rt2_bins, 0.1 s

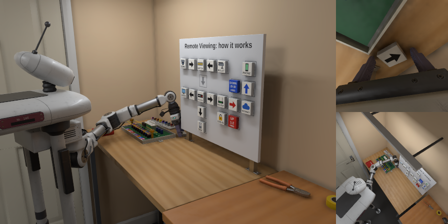R 876 -82 18, 15 -22 -96, 84 55 0, 82. Base. Camera -317 -1136 523, 70 68 -23, 69 -72 -3

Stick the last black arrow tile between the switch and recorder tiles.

0 128 128 128 128 128 128 158 128 128 128
